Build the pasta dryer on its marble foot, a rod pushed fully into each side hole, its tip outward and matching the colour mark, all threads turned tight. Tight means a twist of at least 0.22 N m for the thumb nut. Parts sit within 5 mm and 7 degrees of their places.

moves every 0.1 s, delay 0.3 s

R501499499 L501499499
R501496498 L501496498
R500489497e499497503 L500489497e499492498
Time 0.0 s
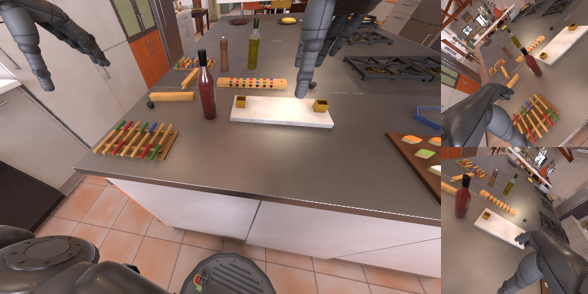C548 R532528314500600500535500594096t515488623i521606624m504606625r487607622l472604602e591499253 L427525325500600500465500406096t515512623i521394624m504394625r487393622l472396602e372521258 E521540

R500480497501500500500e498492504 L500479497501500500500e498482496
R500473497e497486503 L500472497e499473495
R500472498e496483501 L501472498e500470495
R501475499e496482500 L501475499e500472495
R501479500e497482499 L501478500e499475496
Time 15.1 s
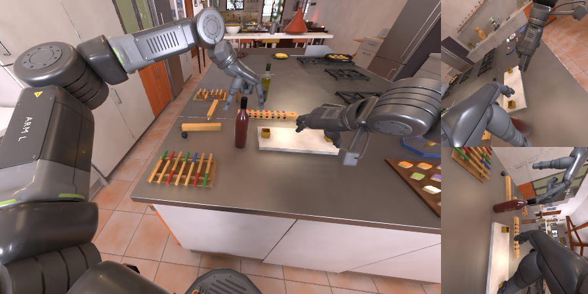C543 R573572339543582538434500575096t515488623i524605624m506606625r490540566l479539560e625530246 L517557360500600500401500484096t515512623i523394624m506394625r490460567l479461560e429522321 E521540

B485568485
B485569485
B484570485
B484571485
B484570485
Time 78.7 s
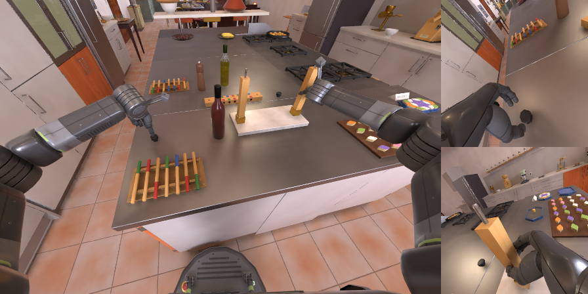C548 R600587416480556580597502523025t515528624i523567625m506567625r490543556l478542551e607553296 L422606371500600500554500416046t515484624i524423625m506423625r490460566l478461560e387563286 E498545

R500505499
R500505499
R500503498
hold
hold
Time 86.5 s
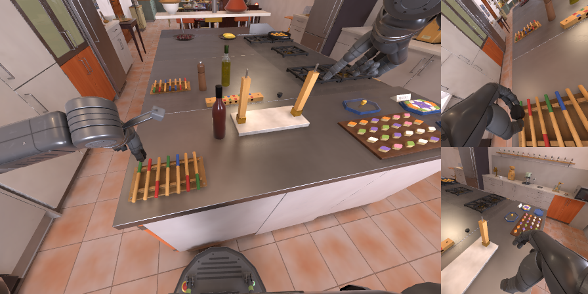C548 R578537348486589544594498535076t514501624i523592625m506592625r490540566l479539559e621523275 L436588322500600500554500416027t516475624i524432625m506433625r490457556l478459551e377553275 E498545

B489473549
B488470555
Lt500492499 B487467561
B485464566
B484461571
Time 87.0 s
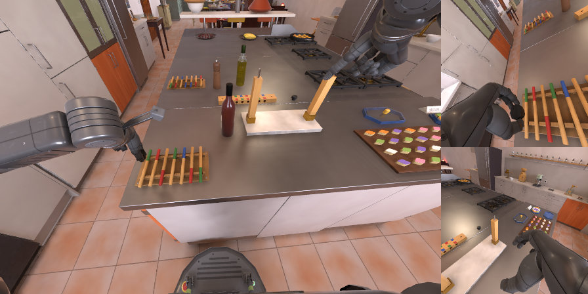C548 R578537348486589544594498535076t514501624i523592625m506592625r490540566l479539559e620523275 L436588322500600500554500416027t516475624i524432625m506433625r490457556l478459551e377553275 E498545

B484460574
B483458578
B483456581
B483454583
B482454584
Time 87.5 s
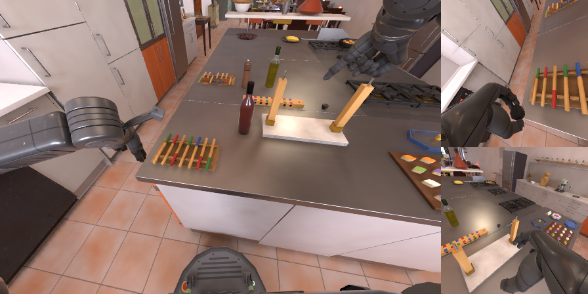C548 R578537348486589544594498535076t514501624i523592625m506592625r490540566l479539559e620524275 L436588322500600500554500416027t515475625i524432625m506433625r490457556l478459551e376553275 E498545

B482454584
B482454584
B483455582
B483456580
B483458577
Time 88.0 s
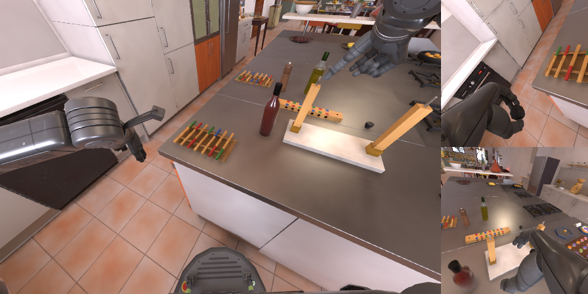C548 R578537348486589544594498535076t514501624i523592625m506592625r490540566l479539559e620524275 L436588322500600500554500416027t515475625i524432625m506433625r490457556l478459551e376553275 E498545

B484460573
B485462569
B486465565
B487468559
B488471553
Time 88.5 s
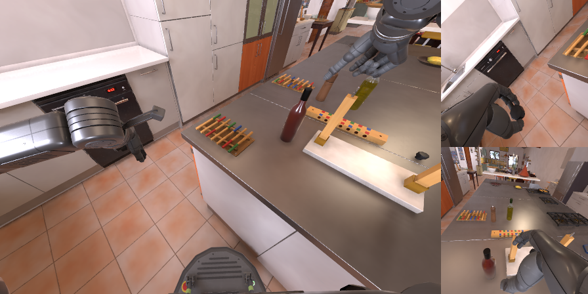C548 R578537348485589544594498535076t514501624i523592625m506592625r490540566l479539559e620524275 L436588322500600500554500416027t515475625i524432625m506433625r490457556l478459551e376553275 E498545

B489475546
B491479539
B493483532
B494487525
B496491516
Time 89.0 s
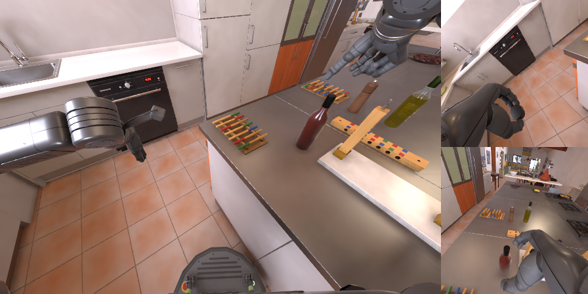C548 R577537348485589544594498535076t514501624i523592625m506592625r490540566l479539559e620523276 L436588322500600500554500416027t515475625i524432625m506433625r490457556l478459551e376553273 E498545

B498496508
hold
hold
hold
hold
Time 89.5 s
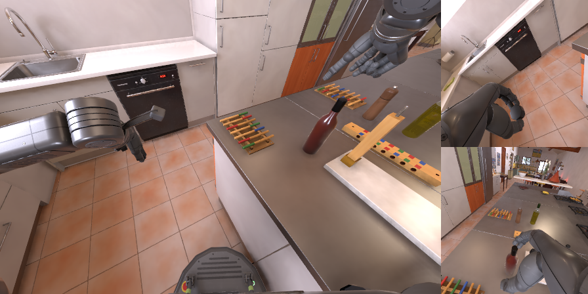C548 R577537348485589544594498535076t514501624i523592625m506592625r490540566l479539559e619524275 L436588322500600500554500416027t515475625i524432625m506433625r490457556l478459551e375553275 E498545

hold
R510499500499500500500
R520499501498499499500
R537499502497499499500
R551499503496499498500
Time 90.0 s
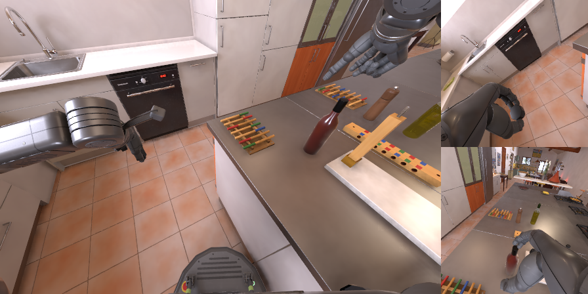C548 R578537348486589544594498535076t514501624i523592625m506592625r490540566l479539559e620524275 L436588322500600500554500416027t515475625i524432625m506433625r490457556l478459551e376553275 E498545

R561498504495499498500
R565498504494498497500e512510482
R566498505494498497500e510508483
R563500505494499497500e507506488
R560507504494499497500
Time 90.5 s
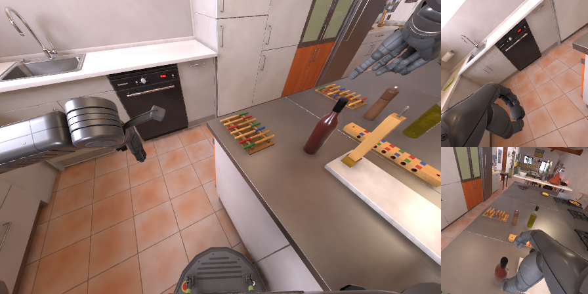C548 R597537350487591538593498537076t514501624i523592625m506592625r490540566l479539559e626529269 L436588322500600500554500416027t515475625i524432625m506433625r490457556l478459551e376553275 E498545

R555516504495498497500
R549530504495498497500
R543541504494499497500
R539548503494499497500
R538550503495499497500
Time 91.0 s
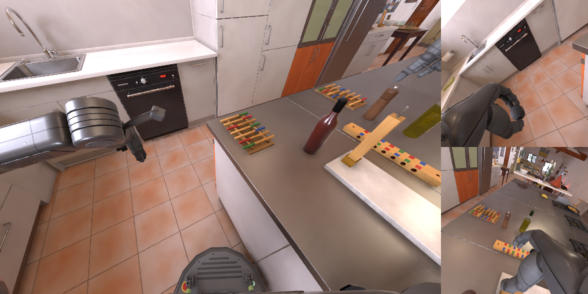C548 R629540352490596527592499540076t514501624i523592625m506592625r490540566l479539559e630534262 L436588322500600500554500416027t515475625i524432625m506433625r490457556l478459551e376553275 E498545

R537551504495499497500
R537551503494498497500e502510498
R537551503494498497500e500507502
R537550503495499498500e499506506
R537550504495499498500
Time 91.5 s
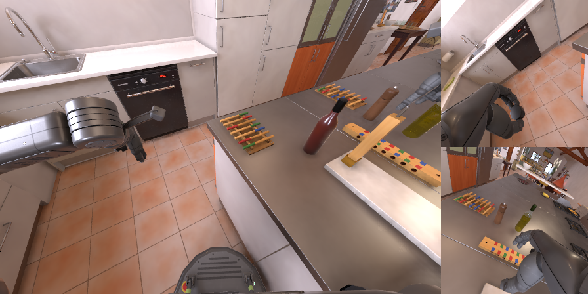C548 R650565354494598517591499542076t514501624i523592625m506592625r490540566l479539559e632542259 L436588322500600500554500416027t515475625i524432625m506433625r490457556l478459551e376553275 E498545

R537549504495498497500
R536549504495498497500
R532544504495499497500
R524533503496499498500
R514521502
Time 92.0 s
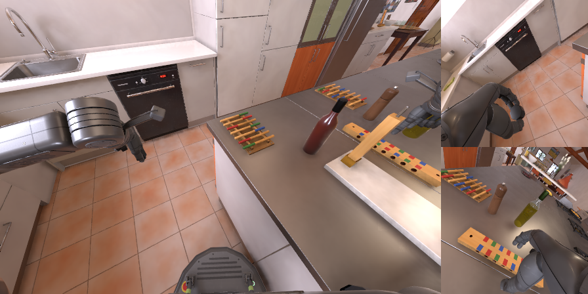C548 R670591355497600506589500545076t514501624i523592625m506592625r490540566l479539559e631546264 L436588322500600500554500416027t515475625i524432625m506433625r490457556l478459551e376553275 E498545

R506509501500500499500
hold
hold
R499498499500500500500
hold
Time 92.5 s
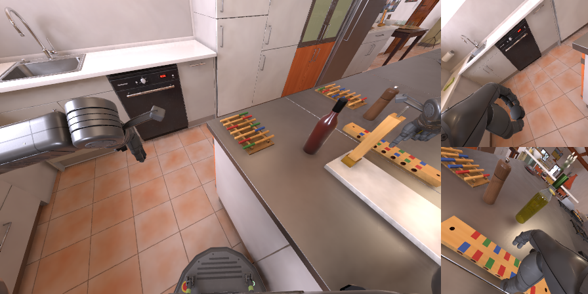C548 R681607356500600500588500547076t514501624i523592625m506592625r490540566l479539559e627550272 L436588322500600500554500416027t515475625i524432625m506433625r490457556l478459551e375553275 E498545

hold
R497511500
R497522500
R498527499
R499523499 Lt499491498i500505499
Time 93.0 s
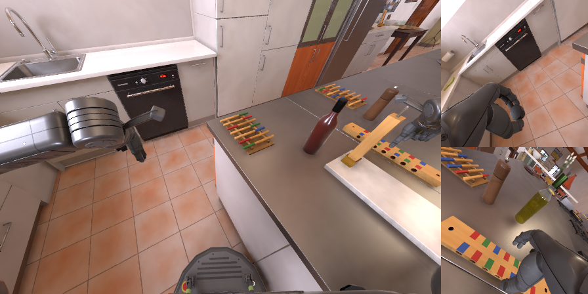C548 R682607356500600500588500547076t514501624i523592625m506592625r490540566l479539559e627551273 L436588322500600500554500416027t515475625i524432625m506433625r490457556l478459551e376553275 E498545

R499514499
R499505500
hold
hold
Lt502491498m500504499
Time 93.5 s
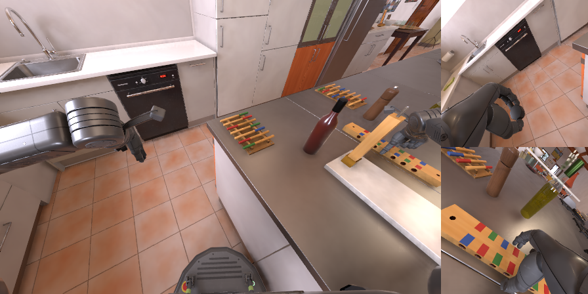C548 R681618356500600500588500547076t514501624i523592625m506592625r490540566l479539559e626555274 L436588322500600500554500416027t514475624i524432625m506433625r490457556l478459551e376553275 E498545

Rt501505500i500494500m500494500
R499499499t501511500i500488500m500489500
Rt500512500i500488500m500488500
Rt500511500i500488500m500488500
Rt500510500i500499500
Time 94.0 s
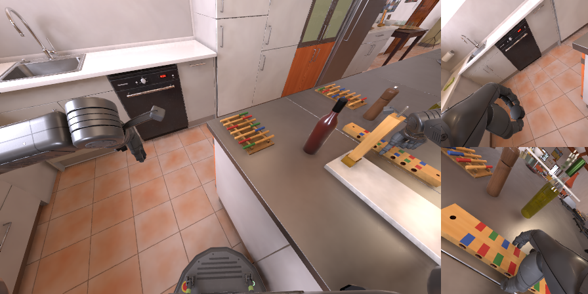C548 R681619357500600500588500547070t515504624i523588625m506589625r490540566l479539559e626555274 L436588322500600500554500416027t515474624i524432625m506433625r490457556l478459551e376553275 E498545

Rt500504500i500498500m500499500
Rt501519497i500492499m500494498r500500498l500500498
Rt502531493i499485498m499487496r500500497
Rt503533492i499483497m499484495l500500497
Rt503533491i498479496m499480495r500500497
Rt503532492r500500497l501501498
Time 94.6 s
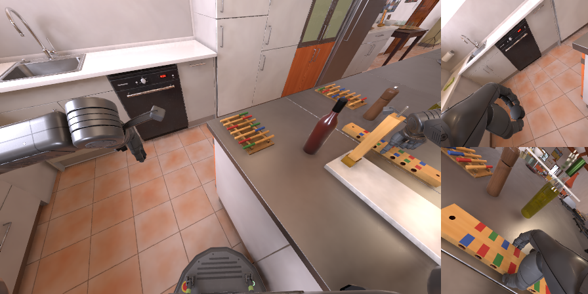C548 R681619357500600500588500547052t515513625i524580625m506580625r490540565l479539559e626555274 L436588322500600500554500416027t515474624i524432625m506433625r490457556l478459551e376553275 E498545

Rr500500497l501501498
Rr500500497l500501498
hold
Rr500501497l500500498
hold
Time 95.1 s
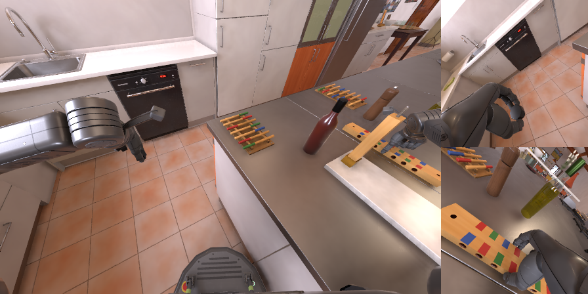C548 R681619357500600500588500547048t515516624i523579625m506579625r490540561l479540555e626555274 L436588322500600500554500416027t515474624i524432625m506433625r490457556l478459551e376553275 E498545

R498498499l500501498
hold
Rr499501499l500501499
Lt502491498
hold
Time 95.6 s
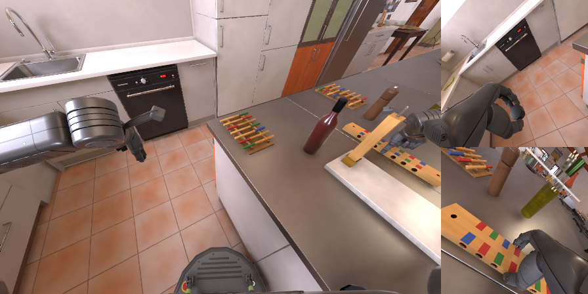C548 R681619356500600500588500547048t515516624i523579625m506579625r490541557l478541552e626555274 L436588322500600500554500416027t515474624i524432625m506433625r490457556l478459551e376553275 E498545

R499497499t502533491r500502499
R499492499
R499485499e501491500
R497473500
R493462499500499500500
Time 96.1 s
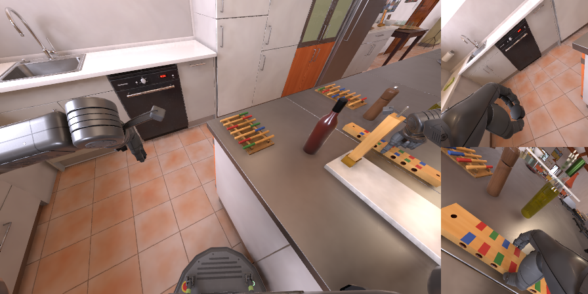C548 R681619356500600500588500547048t515516624i523579625m506579625r490543556l478542551e626555274 L436588322500600500554500416027t516474624i524432625m506433625r490457556l478459551e376553275 E498545

R486451499
R479445498500499499500
R473441499500498499500
R471440499500498500500
R469438499500498500500
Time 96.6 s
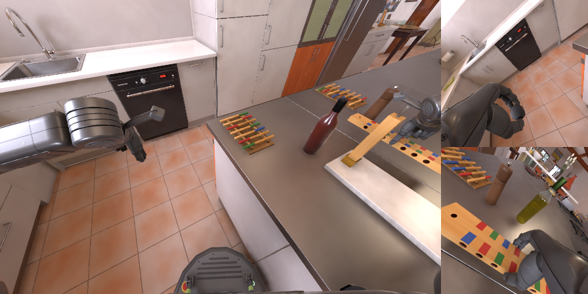C548 R677602356500600500588500547048t515516624i523579625m506579626r490543556l478542551e628549271 L436588322500600500554500416027t516474624i524432625m506433625r490457556l478459551e375553274 E498545

R469439499500498500500e498482499
R468438499500497500500e496479501
R468439499e493477504
R468439499500498500500
R469440499500498500500
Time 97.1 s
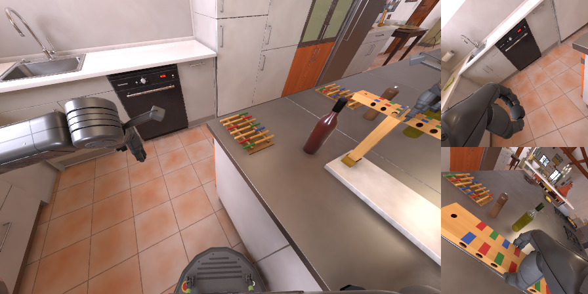C548 R663573356501600501586499550048t515516624i523579625m506579626r490543556l478542551e629541266 L436588322500600500554500416027t516474624i524432625m506433625r490457556l478459551e375553275 E498545

R468440499500498500500
R466443498500498500500
R459454498500498499500
R451467498500497499500e490482506
R442481499e492488504
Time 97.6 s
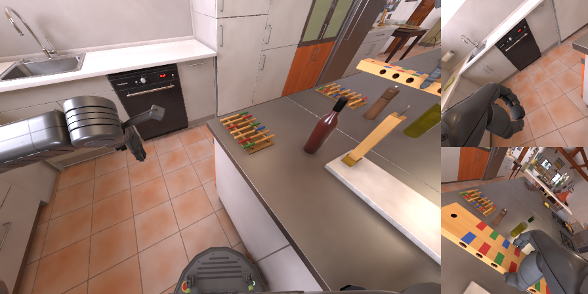C548 R648544356501600501585499553048t515516624i523579625m506579626r490543556l478542551e625530269 L436588322500600500554500416027t516474624i524432625m506433625r490457556l478459551e376553275 E498545

R438491498500498500500e492491507
R437498498500498500500e492494507
R440498498500498500500e490492509
R453498498
R468498498
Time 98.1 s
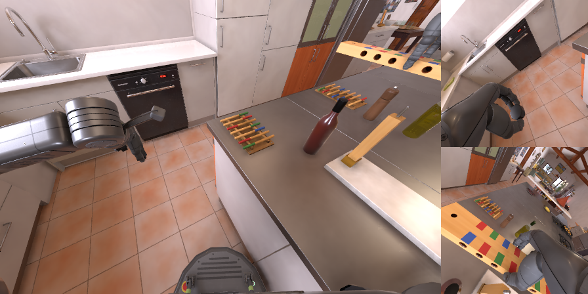C548 R622533355502600501582498557048t515516624i523579625m506579626r490543556l478542551e620522273 L436588322500600500554500416027t516474624i524432625m506433625r490457556l478459551e376553275 E498545

R485499498
R495498499500499501500t501532492m500481494
hold
hold
hold
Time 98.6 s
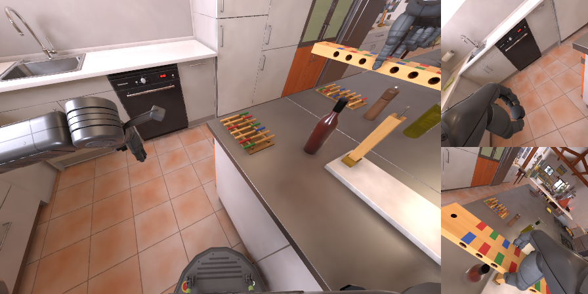C548 R604533355502600501582497558048t515516624i523579625m506579626r490543556l478542551e617520277 L436588322500600500554500416027t516474624i524432625m506433625r490457556l478459551e376553275 E498545

Lt500491498 B498499495
B490495482
B480490464
B472486449
B467484440
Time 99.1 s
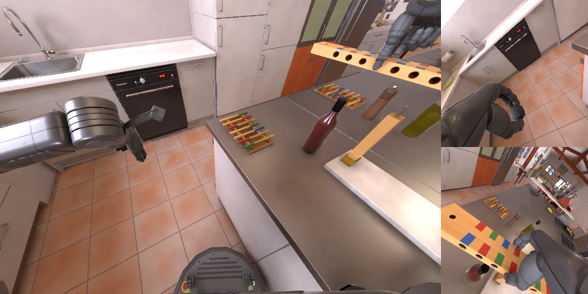C548 R604533355502600501581498558048t514516624i523579625m507579626r490543556l478542551e616520277 L436588322500600500554500416027t516474624i524432625m506433625r490457556l478459551e376553274 E498545

Rt503532492 B466484439
B471486447
B479490461
B489495479
hold
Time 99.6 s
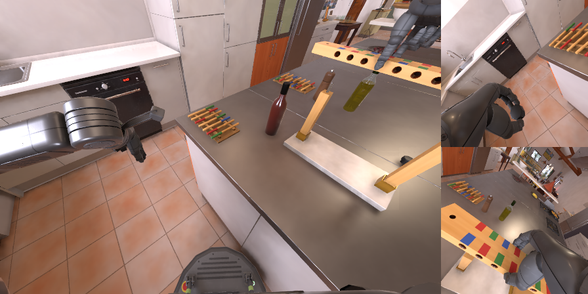C548 R605533355501600502581498558048t514516624i523579625m507579626r490543556l478542551e614520281 L436588322499600500554500416027t516474624i524432625m506433625r490457556l478459551e372553274 E498545

hold
hold
hold
hold
hold
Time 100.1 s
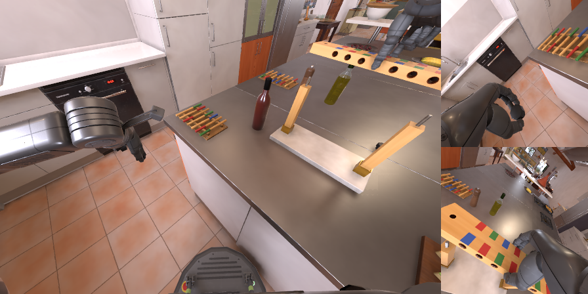C548 R604533355502600501581498559048t514516624i523579625m507579626r490543556l478542551e617519277 L436589322500600499554500416027t515474624i524432625m506433625r490457556l478459551e376553274 E498545

Rt504532492
hold
hold
hold
hold
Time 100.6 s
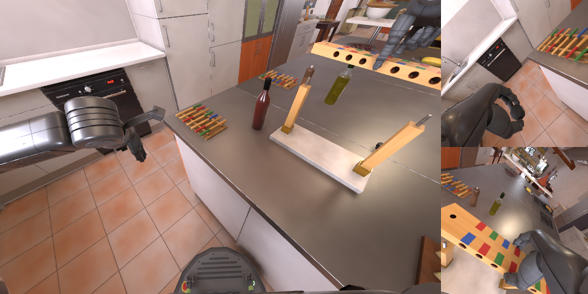C548 R604533355501600501581498558048t515516624i523579625m507579626r490543556l478542551e616520277 L436588322500600500554500416027t515474624i524432625m506433625r490457556l478459551e376553275 E498545

E490500
E466500
E432500
E400500
E377500
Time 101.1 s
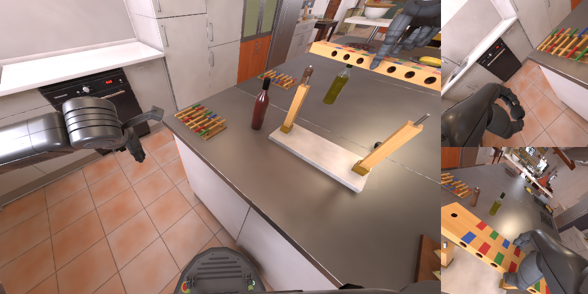C548 R602533357502600501580498560048t516516624i523579625m507579625r490543556l478542551e615520279 L434588321500600500555500417027t515474624i524432625m506433625r490457556l478459551e375553272 E497545

E369500
E378500
E403500
E439500
hold
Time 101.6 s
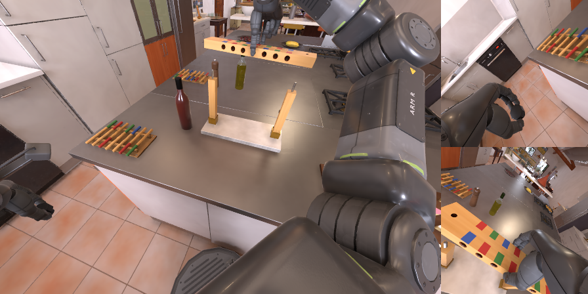C547 R517533392501600502535498593048t516516624i523579625m507579625r490543556l478542551e571520333 L395588271500600500591500459027t515474624i524432625m506433625r490457556l478459551e371553199 E465545

hold
hold
hold
hold
hold
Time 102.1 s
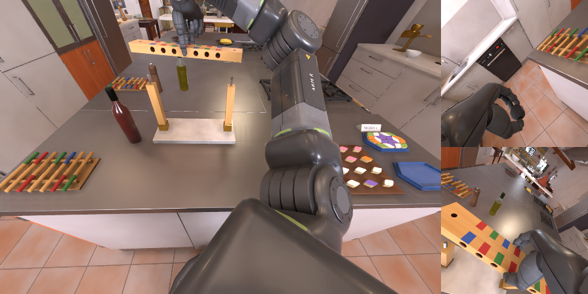C547 R472533391500600502509498600048t516516624i523579625m507579625r490543556l478542551e539520349 L388589241500600500599500486027t515474624i524432625m506433625r490457556l478459551e384554165 E449545

R501505499501497500500
R501515499502494499500
R502526499502492499500
R502532499502491499500
R502527499502493499500
R501517499
R501506498
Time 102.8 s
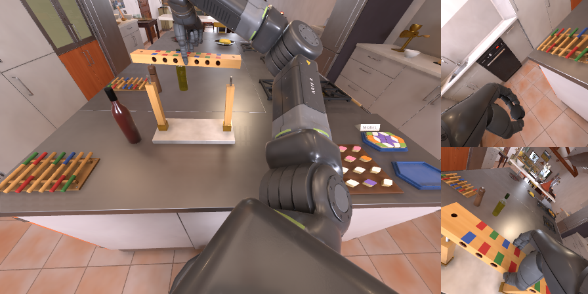C547 R472541391501600504500496600048t516516624i523579625m507579625r490543556l478542551e543524350 L388589241500600500599500486027t515474624i524432625m506433625r490457556l478459551e384554165 E449545

Rt501532492m499480493
hold
hold
R500497499
hold
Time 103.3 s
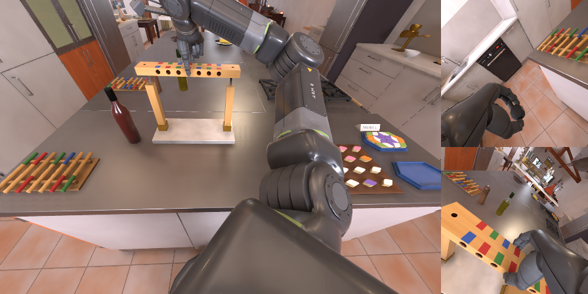C547 R473548391502600506495494600048t516516624i523579625m507579625r490543556l478542551e547529351 L388589241500600500599500486027t515474624i524432625m506433625r490457556l478459551e384554165 E449545

R499498498
R499499498500499500500
R499499498
hold
R500498498
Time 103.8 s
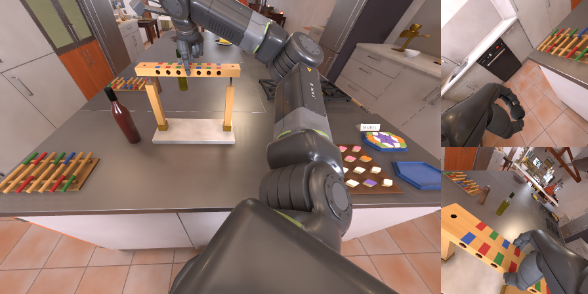C547 R472549391502600506495494600048t515516624i523579625m506579625r490543556l478542551e546529351 L388589241500600500599500486027t515474624i524432625m506433625r490457556l478459551e384554165 E449545

hold
R500498498501500500500
hold
hold
hold
R501497499500500501500
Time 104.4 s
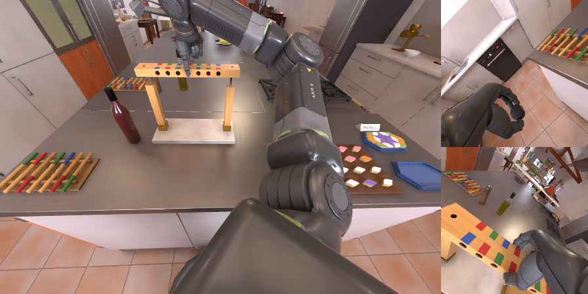C547 R472549391501600506495494600048t515516624i523579625m506579625r490543556l478542551e546529351 L388589241500600500599500486027t515474624i524432625m506433625r490457556l478459551e384554165 E449545

R501498500500500502500
R501500499
R500502499
R500504498
R500504498
R501504498
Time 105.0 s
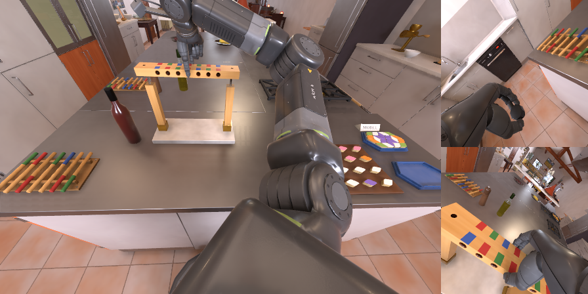C547 R472550391500600506495494600048t515516624i523579625m506579625r490543556l478542551e547530351 L388589241500600500599500486027t515474624i524432625m506433625r490457556l478459551e384554165 E449545

R501503499
R501504499
R500503499
R500504498e502498499
R500504498
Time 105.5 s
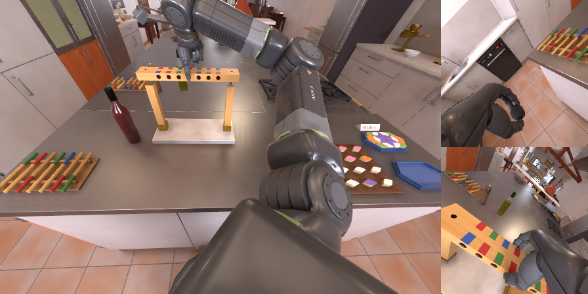C547 R472553391500600506495494600048t515516624i523579625m506579625r490543556l478542551e548531351 L388589241500600500599500486027t515474624i524432625m506433625r490457556l478459551e384554165 E449545

R501503498
R500503498
R500504499
R500504499
R501504499
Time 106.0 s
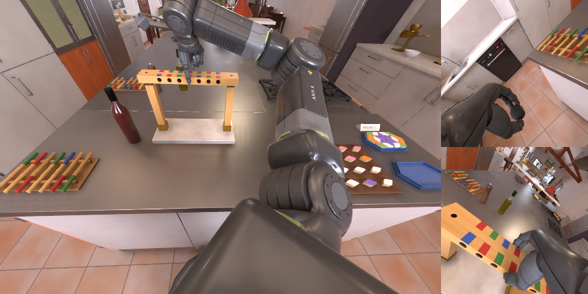C547 R472556391500600506495494600048t515516624i523579625m506579625r490543556l478542551e549531351 L388589241500600500599500486027t516474624i524432625m506433625r490457556l478459551e384554165 E449545

R501503498
R501503498
R500501499
R500500499
hold
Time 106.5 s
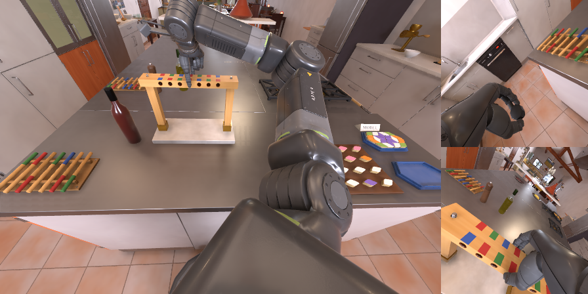C547 R472559391500600506495494600048t515516624i523579625m506579625r490543556l478542551e549533351 L388589241500600500599500486027t515474624i524432625m506433625r490457556l478459551e384553165 E449545

hold
R500498499
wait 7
R500499499t501524495i499485497m500485495
R501500499t500508499i500495500m500495499
R501501498t500499500i500501500m500501500
Ri500502500
Rt500499500i500502500m500502500
Rt500499500i500502500m500502500
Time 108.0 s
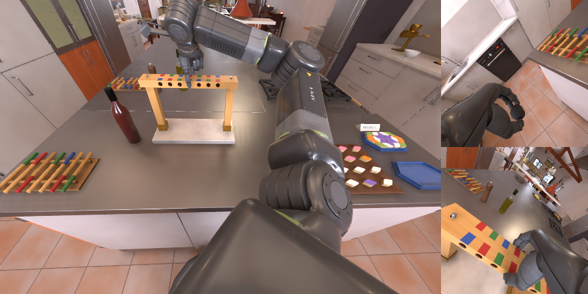C547 R472559391500600506495494600049t515515624i523579625m507579625r490543556l478542551e549533352 L388589241500600500599500486027t515474624i524432625m506433625r490457556l478459551e384554165 E449545

Rt500494500i500505500m500505500r500499501l500499501
Rt500487500i500511500m499511500r500499502l500500503
Rt500487500r500498506l500499504
Rt500493500i500505500m500506500r500499504
Rt500499500m500501500r500499507l501497504
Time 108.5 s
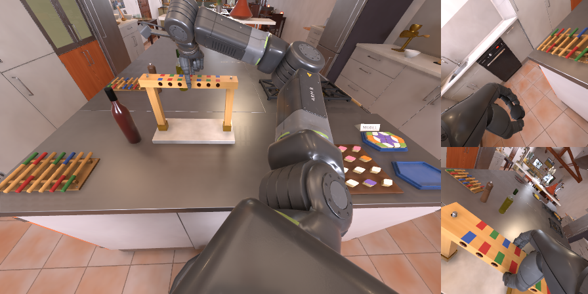C547 R472560391500600506495494600057t515511624i524584626m507583625r490543556l478542551e549533352 L388589241500600500599500486027t515474624i524432625m506433625r490457556l478459551e384554165 E449545

Rr500499505l501498503
Rl501499503
Rr500500502
Rl500500501
Rl500500501
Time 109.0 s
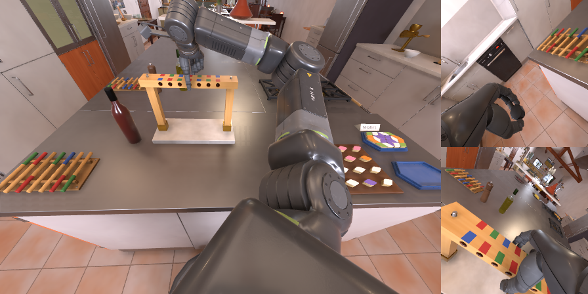C547 R472560391500600506495494600077t515501624i524593626m506592625r490540565l479539558e549533352 L388589241500600500599500486027t515474624i524432625m506433625r490457556l478459551e384554165 E449545

R500498499
R500493499
R500486499t500504500i500498500m500497500
R500473499t500510500i500493500m500492500
R502463501t500513500i500489500m500488500
R508459508500498500500t500511500i500489500m500488500
R515465518500496500500t500504500i500496500m500495500
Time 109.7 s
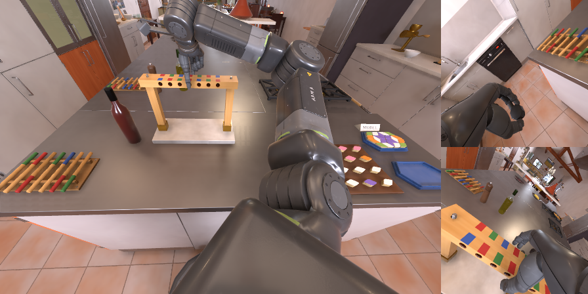C547 R472557391500600506495494600075t515502624i524592626m506592625r490540566l478539560e549532352 L388589241500600500599500486027t515474624i524432625m506433625r490457556l478459551e384554165 E449545

R526476533499495500500t500503500i500495500m500497500e510498497
R536489545499495500500t500505500m500497500r500500499e515501497
R541497551499495500500t500501500i500498500m500498500r500499500
R542499552500495500500t500504500i500497500m500497500r500500499
R540504550500495500500t500499500i500499500m500501500r500500501
